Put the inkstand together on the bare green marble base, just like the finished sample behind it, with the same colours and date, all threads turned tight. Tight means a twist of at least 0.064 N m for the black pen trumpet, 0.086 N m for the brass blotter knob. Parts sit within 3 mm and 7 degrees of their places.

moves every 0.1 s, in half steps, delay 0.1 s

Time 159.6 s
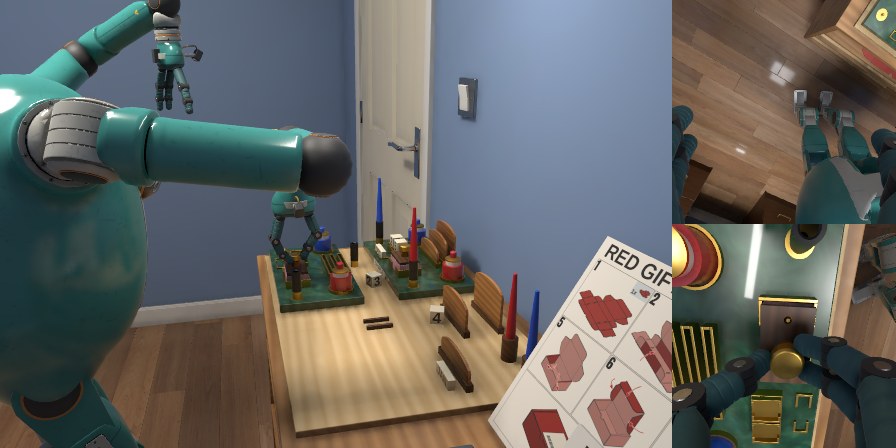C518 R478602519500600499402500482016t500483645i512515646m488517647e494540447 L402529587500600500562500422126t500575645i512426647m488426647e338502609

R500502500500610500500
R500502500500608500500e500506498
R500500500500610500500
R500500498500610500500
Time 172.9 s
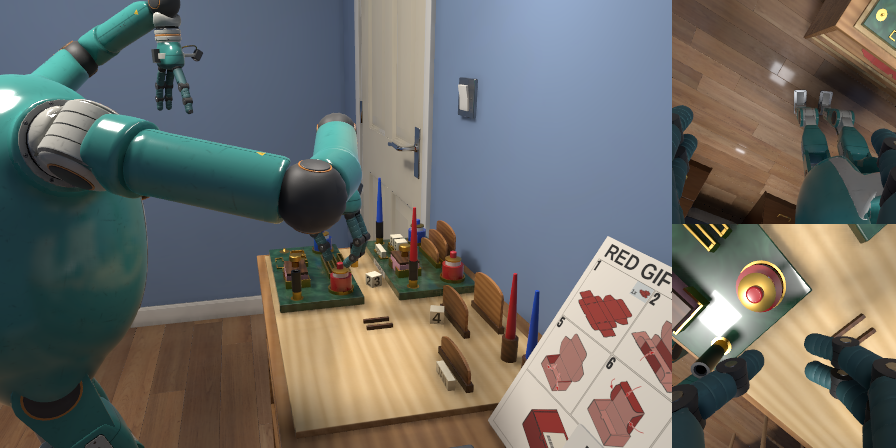C518 R503594491500600500589500454030t500476646i512523646m488523646e492545420 L402529587500600500562500422126t500575645i512426647m488426647e338502609

R582504411500464500500e482464436
R582508411500464500500
R580512412500464498500
R580516412500464498500
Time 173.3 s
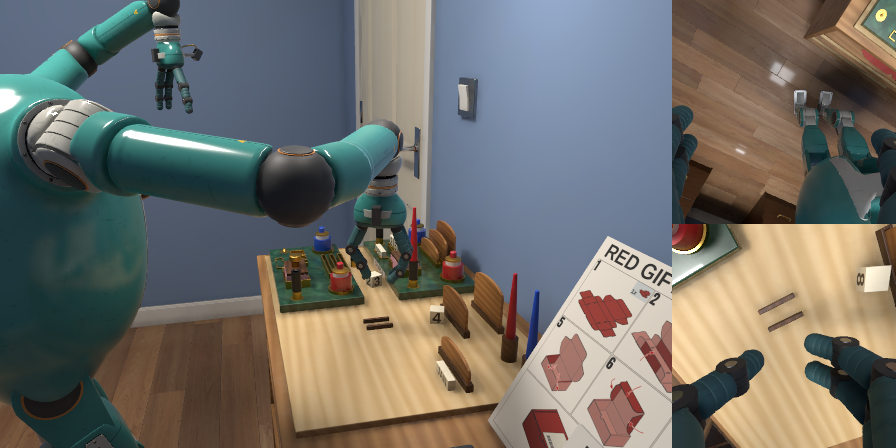C518 R521595471499600500598501480030t500476646i512523646m488523646e488538406 L402529587500600500562500422126t500575645i512426647m488426647e338502609

R580518414500464498500
R578522416500464500500
R571528423500468500500
R560530434500472498500
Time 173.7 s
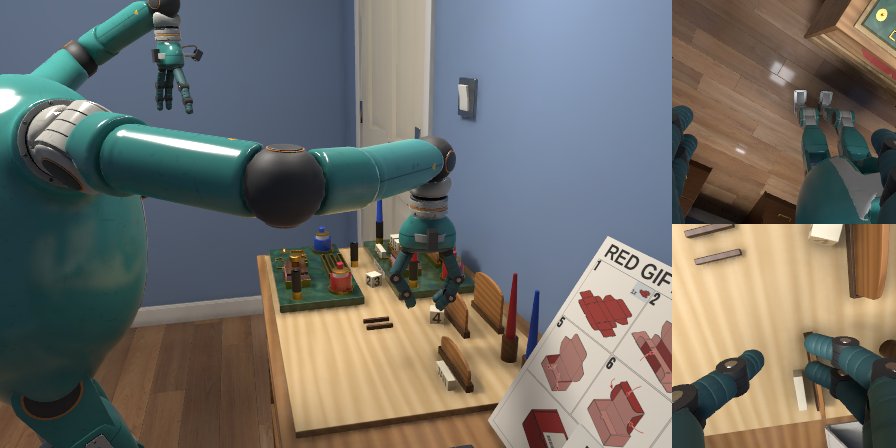C518 R538599452499600500600501506030t500476646i512523646m488523646e485536400 L402529587500600500562500422126t500575645i512426647m488426647e338502609

R539530457500482498500
R519522477500490498500
R507512493
hold
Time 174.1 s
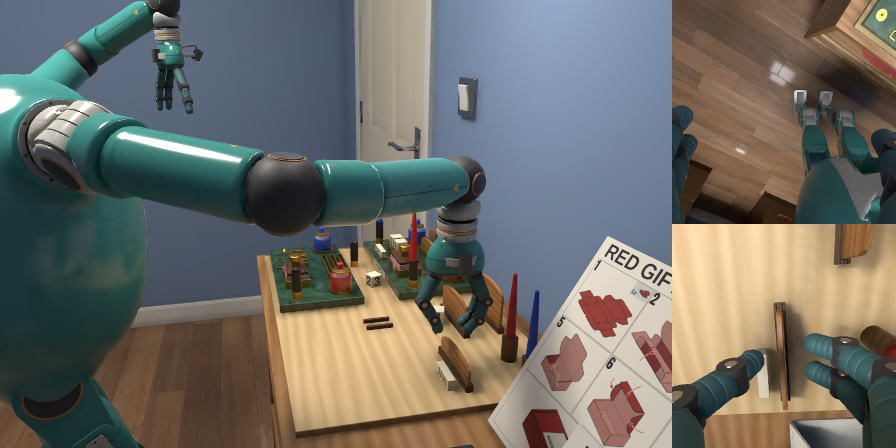C518 R545605443500600500598500518030t500476646i512523646m488523646e485538400 L402529587500600500562500422126t500575645i512426647m488426647e338502609

hold
hold
R500500500
R500502500t500504500i500497500m500497500
R498516500t500505500i500496500m500496500
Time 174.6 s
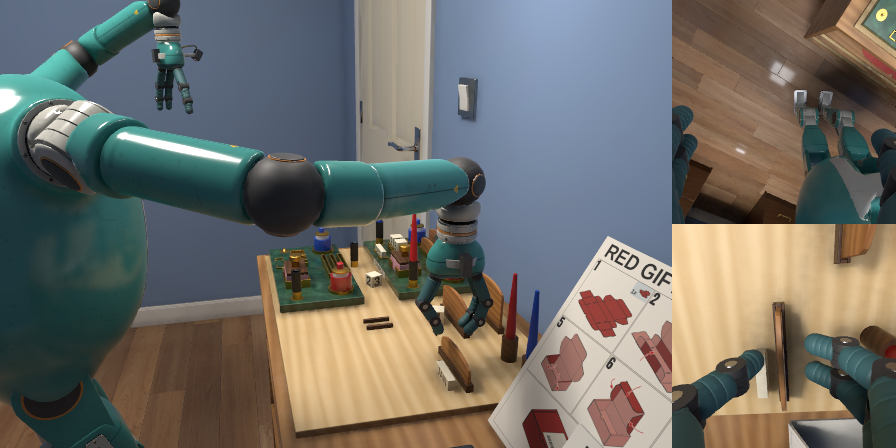C518 R545605444500600500598500518030t500477646i512523646m488523646e485539400 L402529587500600500562500422126t500575645i512426647m488426647e338502609

R494530501t500505500
R496532500t500505500i500496500m500496500
R498526500t500505500i500496500m500496500
R500518498t500505500i500496500m500496500
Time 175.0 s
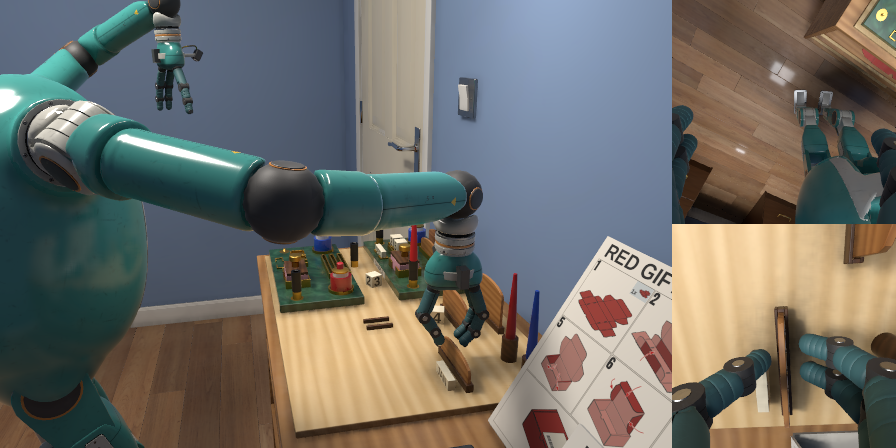C518 R545611444500600500598500518019t500483646i512519646m488519646e485541400 L402529587500600500562500422126t500575645i512426647m488426647e338502609

R500510500t500505500i500496500m500496500
Rt500505500i500496500m500496500
Rt500505500i500496500m500496500
Rt500505500i500496500m500496500
